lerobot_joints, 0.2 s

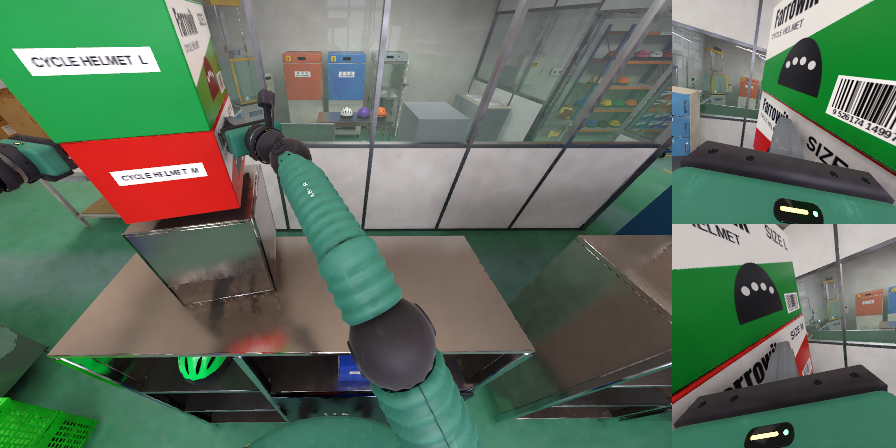R joints -45 36 -26 46 -109 -18 125, 683 259 1772, 75 66 0, 66 -75 1, 0. L joints 85 56 101 57 -7 42 -51, 619 513 1771, 97 -25 0, -25 -97 -1, 0. Torso joints 951. Base. Head 0 41. Camera 121 8 1946, 75 0 -66, 0 -100 0
{"right_j1.pos": -44.8, "right_j2.pos": 36.0, "right_j3.pos": -25.9, "right_j4.pos": 45.7, "right_j5.pos": -108.9, "right_j6.pos": -18.3, "right_j7.pos": 125.1, "right_grip.pos": 0, "left_j1.pos": 85.5, "left_j2.pos": 56.5, "left_j3.pos": 100.5, "left_j4.pos": 56.8, "left_j5.pos": -6.9, "left_j6.pos": 41.8, "left_j7.pos": -50.9, "left_grip.pos": 0, "t1.pos": 951.3, "forward.pos": 0.0, "left.pos": 0.0, "turn_left.pos": 0.0, "pan.pos": 0.1, "tilt.pos": 41.2}

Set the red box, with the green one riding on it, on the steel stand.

{"right_j1.pos": -44.6, "right_j2.pos": 36.4, "right_j3.pos": -24.5, "right_j4.pos": 44.7, "right_j5.pos": -107.9, "right_j6.pos": -19.0, "right_j7.pos": 124.0, "right_grip.pos": 0, "left_j1.pos": 84.9, "left_j2.pos": 56.4, "left_j3.pos": 101.1, "left_j4.pos": 57.3, "left_j5.pos": -6.5, "left_j6.pos": 42.2, "left_j7.pos": -51.1, "left_grip.pos": 0, "t1.pos": 951.6, "forward.pos": 0.0, "left.pos": 0.0, "turn_left.pos": 0.0, "pan.pos": 0.1, "tilt.pos": 41.2}
